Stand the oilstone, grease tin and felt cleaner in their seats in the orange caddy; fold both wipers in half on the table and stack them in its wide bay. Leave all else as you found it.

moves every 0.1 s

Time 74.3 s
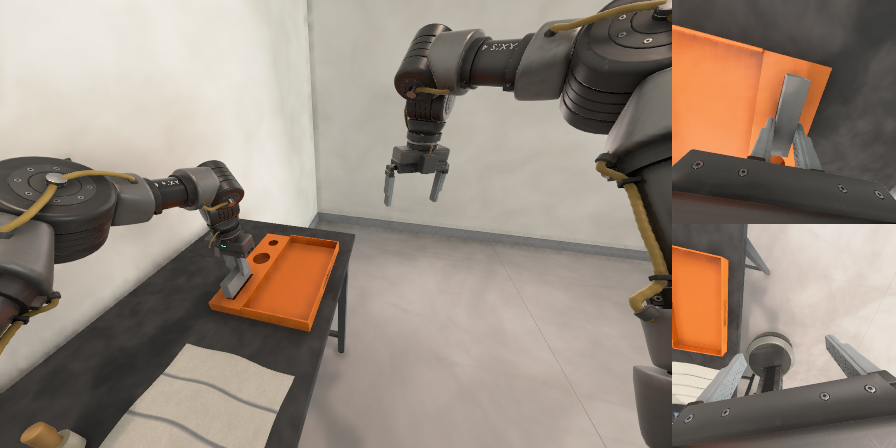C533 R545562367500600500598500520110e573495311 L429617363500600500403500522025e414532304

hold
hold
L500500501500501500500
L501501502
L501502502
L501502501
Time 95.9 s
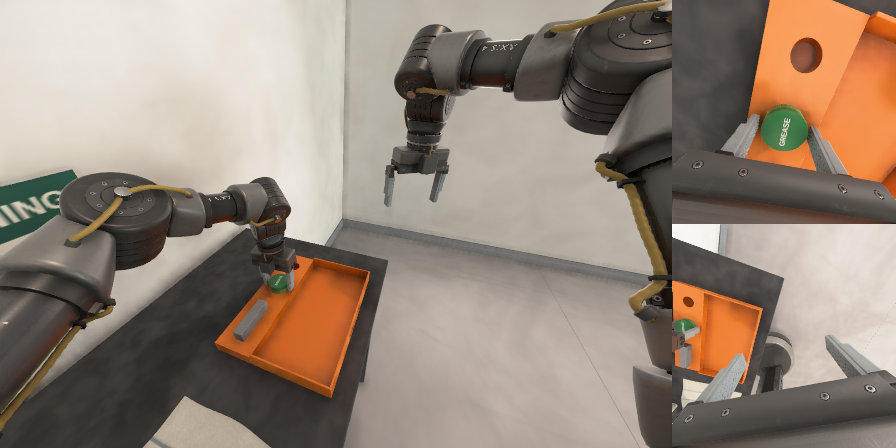C533 R545562368500600500598500520110e573495311 L458626359500600500596500471074e429538307

hold
hold
hold
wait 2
R486506493500498500500e499497498 L500482500500504500500
R472513486500497500500e496494496 L499464499500509500500
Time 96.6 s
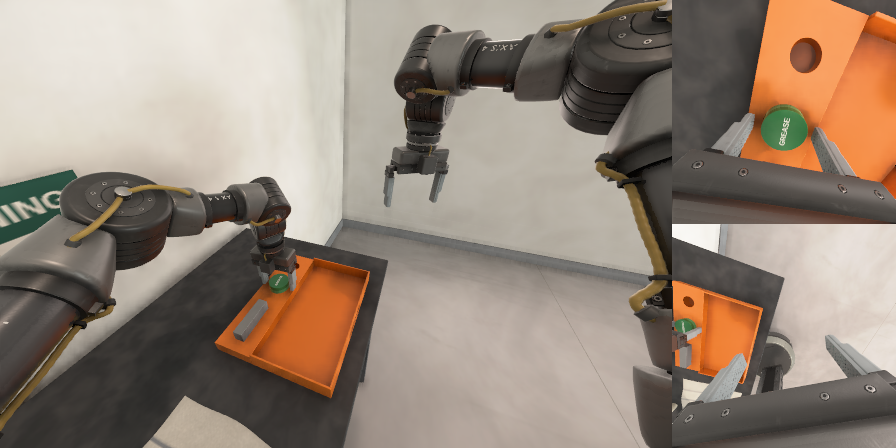C533 R544563367500600500598500521110e573495311 L458624359500600500595500470080e429537307

R460518479500496500500e493496497 L498448498500513500500
R456519477500495500500e491501502 L495445494500514500500
R452522476500494500500e488505506 L490443489500516500500
R454522478500495501460e485508509 L483450481499518500466
R453523477500495501460e481509508 L474459472499519500500
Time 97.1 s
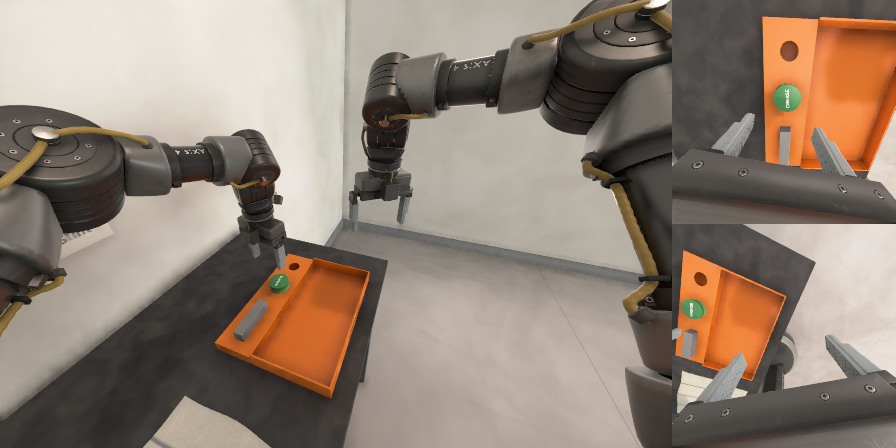C533 R522573356500600500596500529106e567496312 L454598355500600500584500446080e425517300

R452522477500495501460 L467469465500518500500e456465473
R452522476500494500460 L462481459500517500500
R452521476500494500473 L460490456499516500500
R454522477500494500500 L459497456499514500500
R455522478500495501500 L460500457499514500500
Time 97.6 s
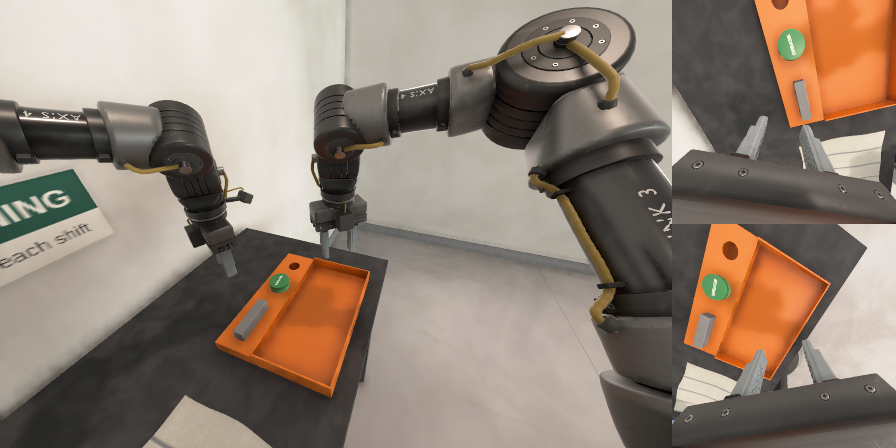C533 R498584345501600500593499538051e553501316 L436588336500600501565501424046e400505286

R454523478500495501500e464512503 L460500456499514500500e452493466
R453522477500495501500e460512500 L460500455499514500500e454494463
R454522477500495500500e459513498 L459500455500513500500e456497461
R453522477500495500500e458516496 L459501455499514500500e458501460
R455521478500494500500 L461500457499513500500e462502459
